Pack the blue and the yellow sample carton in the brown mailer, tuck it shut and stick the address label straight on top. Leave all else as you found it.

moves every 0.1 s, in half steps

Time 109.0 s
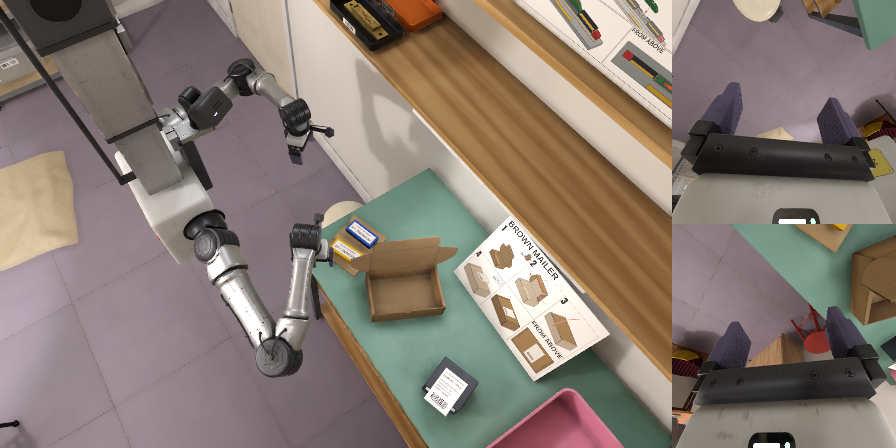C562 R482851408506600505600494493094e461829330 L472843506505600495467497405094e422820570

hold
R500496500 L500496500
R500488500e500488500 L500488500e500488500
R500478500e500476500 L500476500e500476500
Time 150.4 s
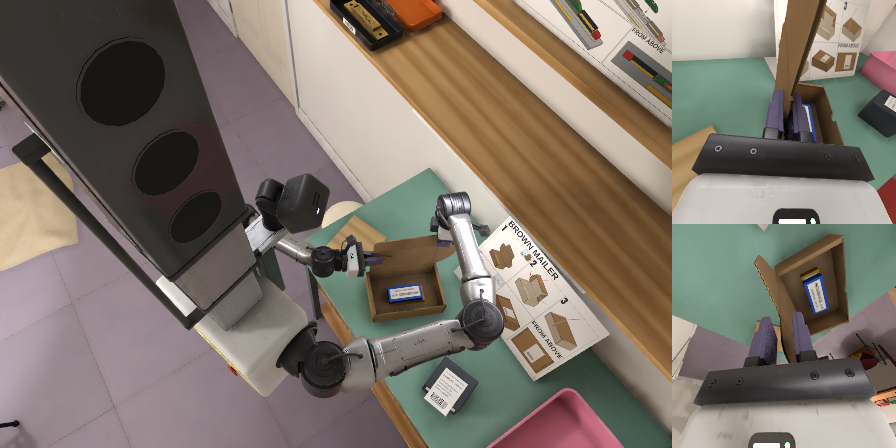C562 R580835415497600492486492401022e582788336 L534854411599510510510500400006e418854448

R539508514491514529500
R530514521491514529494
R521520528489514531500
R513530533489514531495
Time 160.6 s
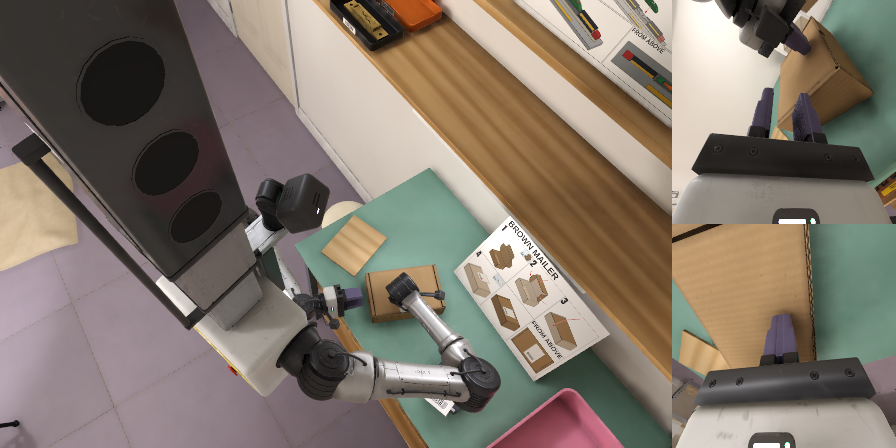C562 R556878384523596514510512401000e581811307 L518870385598504519503594466027e425857442

R508450499506500501510 L486500497
R524440498514502501507 L482500496
R544446498520502504509 L480500496
R567466494528500505500 L478498496
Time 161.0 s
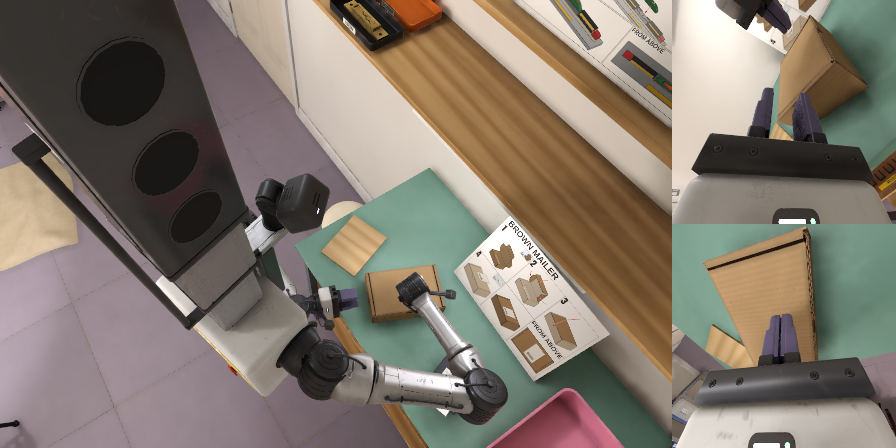C562 R563866384521594526508524403005e582805299 L514870384598504519503594466027e423857442

R583484492534500505512e493466421 L480498498
R595492491534502505500e489472423 L484500500
R597492493536502505500e486480434 L490500503498502498500
R593492493536502505500 L493498507
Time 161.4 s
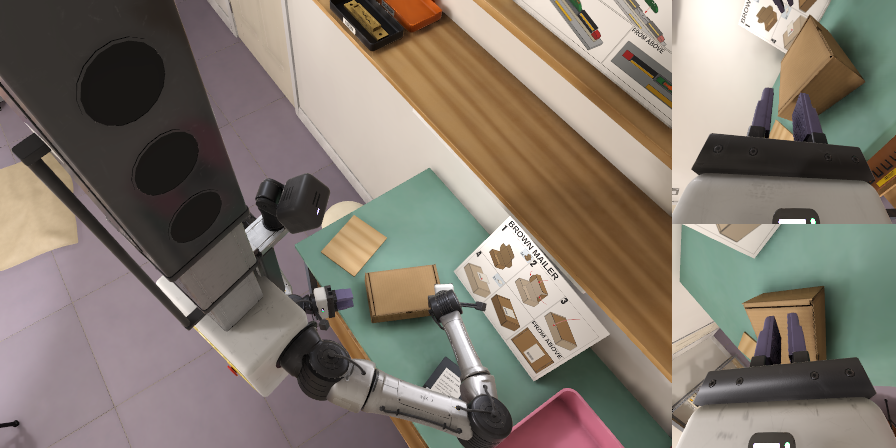C562 R583864382518586549506548413012e580799283 L510869385598503519504594465027e420857443

R583494492532502505500 L497498510496502500500
R565494492526502504500 L499500510496502500500
R545494496520500502500 L499500510498502498500
R520498498512500501500 L499500506
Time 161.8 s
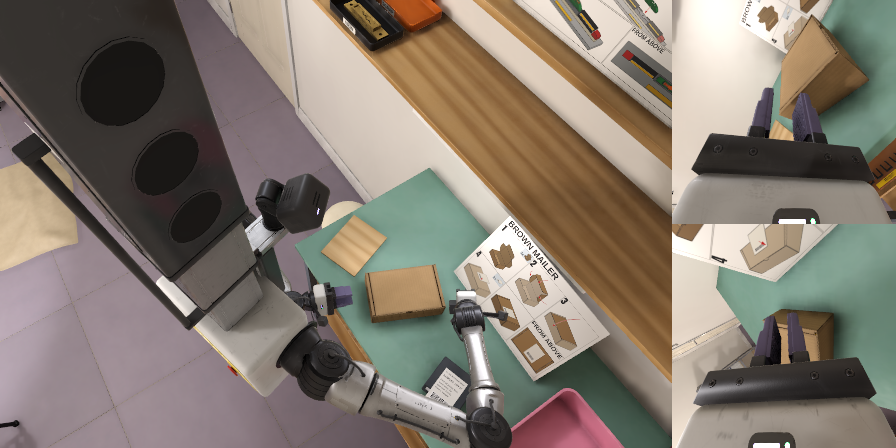C562 R596863381516576563504563423012e578797277 L510869387598503517504593463027e418856445

hold
R500500500
hold
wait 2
R500502502
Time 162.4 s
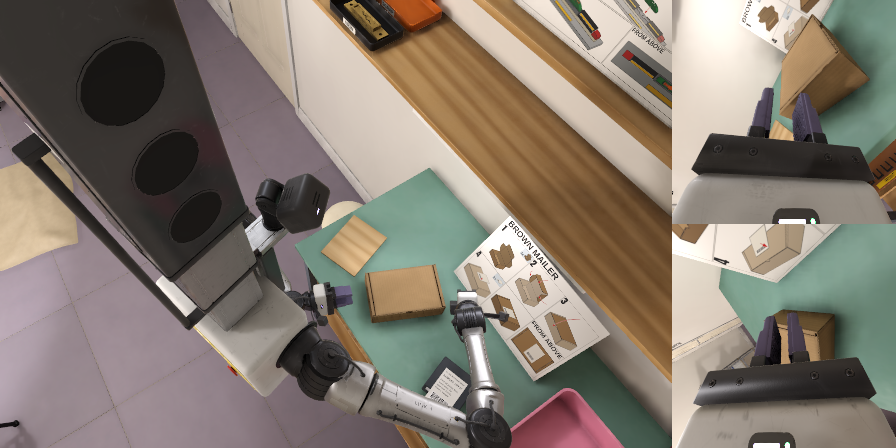C562 R596863381516576563503564423012e578797276 L510869387598503517504593463027e418856445

R498502504
hold
hold
hold
B501502497
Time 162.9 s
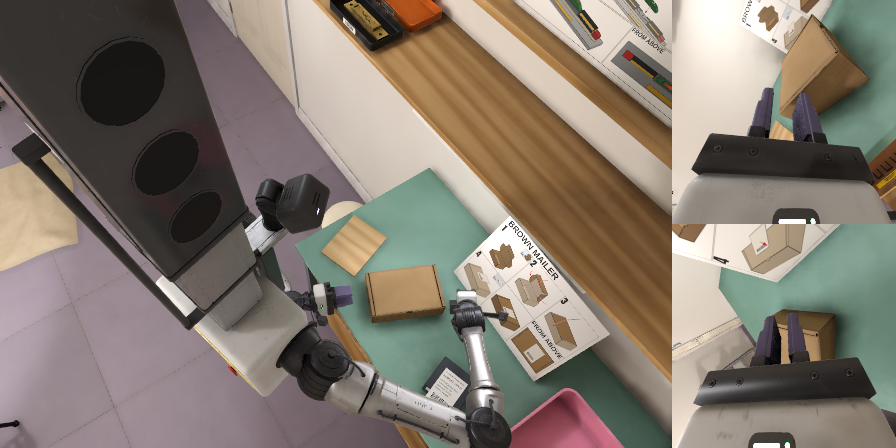C562 R596863381516576563503564423012e578798277 L510869387598503517504593463027e418856445

B502506488
B503511476
B504517463
B505522451
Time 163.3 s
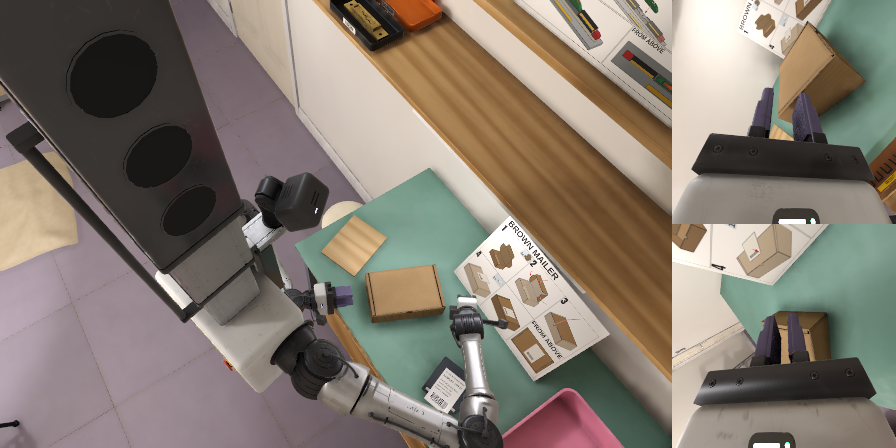C562 R595863375520576562498564423012e570798272 L511869386599502511502593463027e423856450

B506527442
B505531434
B503534429
B502536426
